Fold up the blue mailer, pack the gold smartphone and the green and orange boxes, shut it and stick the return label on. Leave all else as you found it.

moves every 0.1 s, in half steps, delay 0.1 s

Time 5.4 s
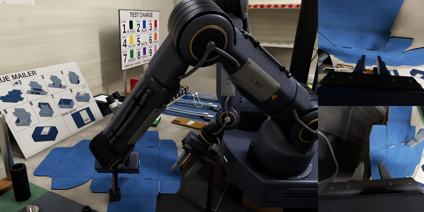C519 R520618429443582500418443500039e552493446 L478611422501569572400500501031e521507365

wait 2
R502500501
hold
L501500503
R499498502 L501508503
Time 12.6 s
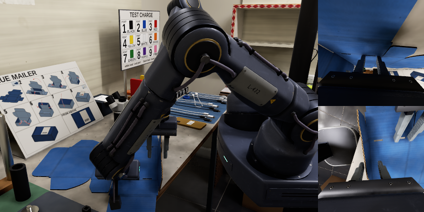C519 R503607438499600500400499501039e525495490 L477616422501568573400500501031e519511363

R506504581
R503502555
hold
hold
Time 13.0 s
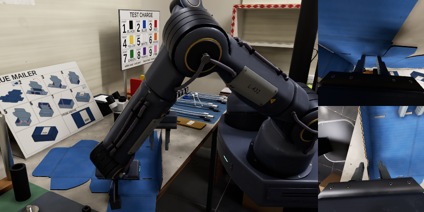C519 R505608452500600499400500501039e527492500 L478616422501568573400500501031e519511363

R500500500
R500500500500500500461 L505512498
L501476494496498498500
L494432490498496499507
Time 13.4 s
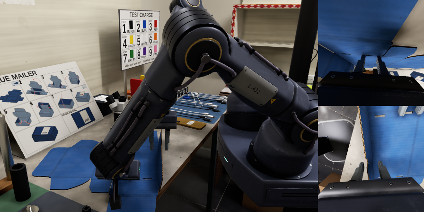C519 R504608452500600500400500501039e527492500 L478616422501568573400500501031e519511363

L487400482504498500500
L482396469509498496511
L480418465511492479500
L479436467511488461500
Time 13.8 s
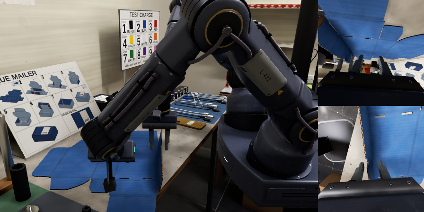C519 R504608451500600500400500501039e527492500 L475599418500566575400501499042e526501364

L484464478508484450500
L488482485504482444500
L492494489502482443500
R504500502500502500500 L494500490501484442503
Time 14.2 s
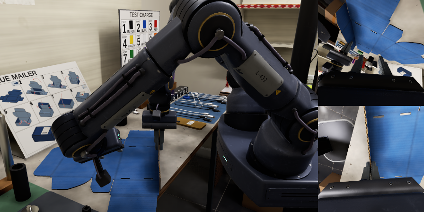C519 R504608451500600500400500501003e527492500 L471589412514559580409539487042e523503365

R511490501491506500500 L495502493501484442500
R518480500484512501500 L493504496501482442500
R525474499479514501500 L493504496501482445500
R532474498478514500500 L493506496500482444500
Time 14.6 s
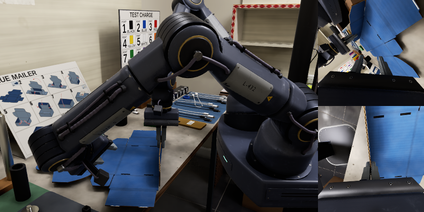C519 R506606451499600493400500506003e529490503 L469590410527550582435573478043e516512368

R538474497477514502500 L494506495500482444500
R542474497479514502500 L493506496500482444500
R545476496480514503500 L491504495502482443500
R545480496481512502500 L491506500500486446500
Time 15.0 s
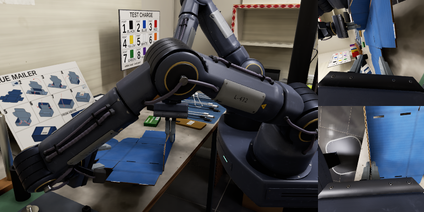C519 R513601451497598479401500515003e537485511 L467591409534538586468591472045e511523368

R530488498488508501500 L501510521499500463500
L509516547497514483500
R503500499 L512516560499520493500
L514516556500518496500
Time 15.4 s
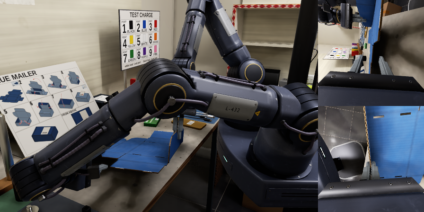C519 R519598450494596472402500521003e543482514 L467594415544528585494596471045e506533371

L513514549499512497500
L513514549499508497500
L511514548499508497500
L510512546
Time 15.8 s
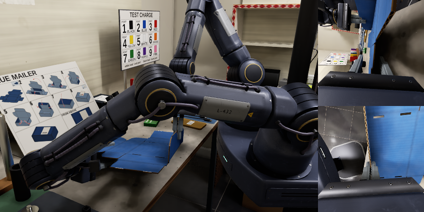C519 R519598450494596472402500521003e543482513 L469597426552527581495596471045e504537379

L508506529500504500500
hold
L502500501
hold
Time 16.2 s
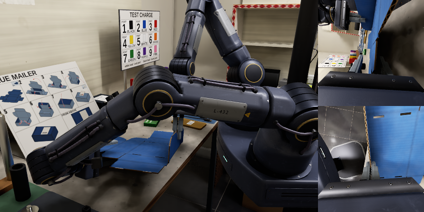C519 R519598450494596472402500521003e543482513 L470599431555527579494596471045e503538382

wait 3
L501498498
R503500499
L503500499
hold
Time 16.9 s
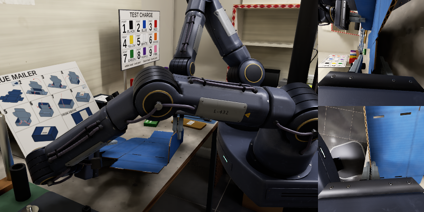C519 R519598450494596472402500521003e543482513 L470599430555527579494596471045e503538382

hold
L502498501500500500460
L502498501500500500460
L502498501500500500460
L503498499500500500460
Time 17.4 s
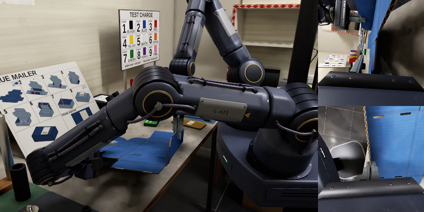C519 R519598450494596472402500521003e543482513 L470599430555527579494596471034e503538382

hold
hold
hold
hold
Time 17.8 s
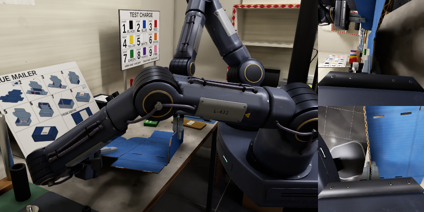C519 R519598450494596472402500521003e543482513 L470599430555527579495596471002e503538382

R501500498497500501521
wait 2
R501500498500500500500
R502500501
hold
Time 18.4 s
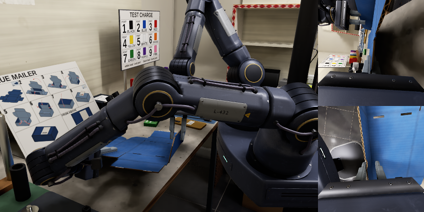C519 R519598450494596471402500521024e542483513 L470599430555527579495596472002e503538382

R504478506
R504440518
R510432528503500499507 L504498502501502512500
R516460531508500497500 L505496503505508530500
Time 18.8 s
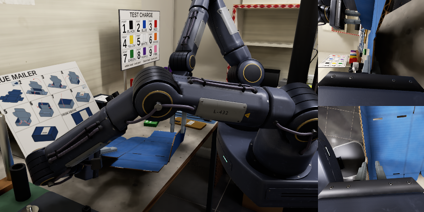C519 R519591452494596472402500521024e547481517 L470599430555527579494596472002e503538382

R519488530513500497514 L504496502508512542500
R520498531515498497500 L502500501510514546500
R520498531515498497507 L500502500512514547500
R519498532515500497500 L498504499512514547500
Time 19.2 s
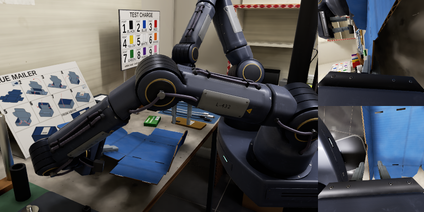C519 R523588458496598479402500520038e555478520 L471598431552535578469593479003e504532382

R519498532517500497507 L499506497513514549500
R520498531514500498500 L499506497514514548500
R519500530513500497507 L497508496515512546500
R518502531513500497500 L497510496517510547500
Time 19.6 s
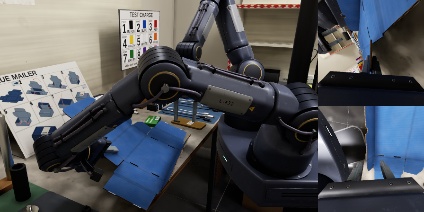C519 R527587465498600491402500520058e559477520 L470600431546542578436577496005e506528379

R518506531513498497506 L498512495518510548500
R517510529510498498500 L499512493518510548500
R515514528507500499505 L499512493518508548500
R513518527 L499514493520506548500
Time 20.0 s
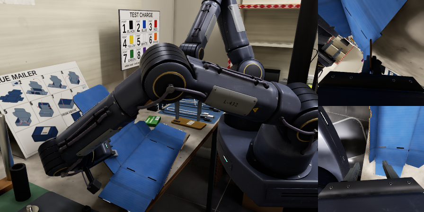C519 R530589472500600498402500520070e560476520 L470602430537544582416553510005e507526375

R512520524503500499505 L500514496520504548500
R511522522 L500514496520502548500
R510522521500500500505 L503516495521500547500
R509522522 L504518493521500547500
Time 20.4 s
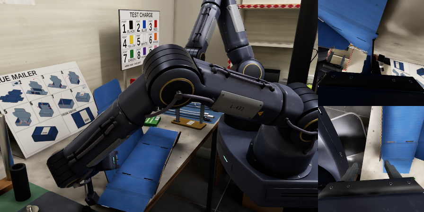C519 R532593476500600500402500520075e560477521 L469605429527542587405524518003e510526367

R507516517 L505512496518502536500
R505508507 L503504499509502518500
hold
hold
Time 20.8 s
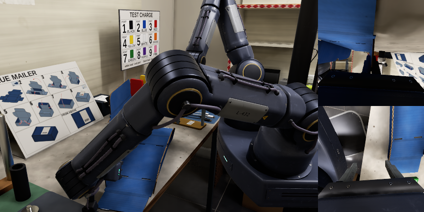C519 R533597479500600500402500520080e559477521 L470607427518538591402499520002e512528361

L502500501502500501500
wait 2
R500538504 L502500501497500501500
R499574506 L503498504495500502500
R495586509e399540469
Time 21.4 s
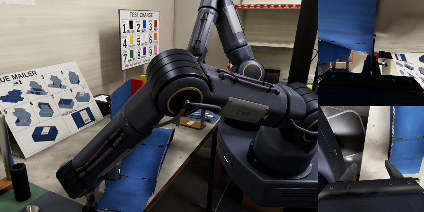C519 R533602480500600500402500520080e556478520 L470607428518540590402499520002e512528361

R489576508e414540467 L502498501499500502500
R475546510e444532487
R457522509
R445510503
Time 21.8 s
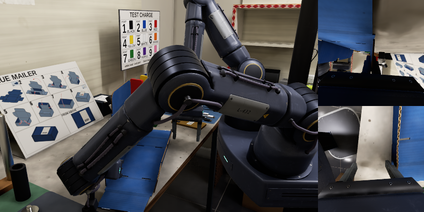C519 R529614481499600500402500520079e539485515 L470607428517541590402499519002e512526361

R447500493
R455498479
R457496469
R465494459
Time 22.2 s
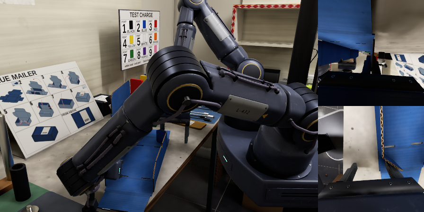C519 R519615480500600500402500520080e534489517 L470607428517541590402499519002e512526361

R471492451
R481486445
R490480441499500502475
R495478439
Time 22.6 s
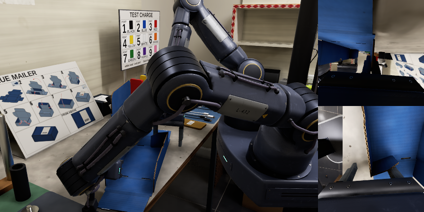C519 R512614470501600500402501520080e530491512 L470607428517541590402499520002e512526361

R497484445500500500460
R494492463500500500460
R492498480500500500460
R494498495500500500460
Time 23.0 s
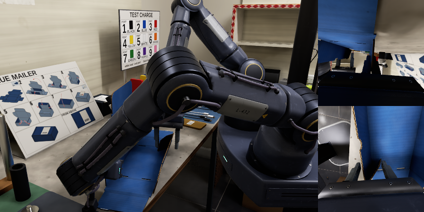C519 R511610459500600500402500520051e529491506 L470607428518541590402499520002e512526362

hold
hold
R502500501500500500490
R502500501500500500490
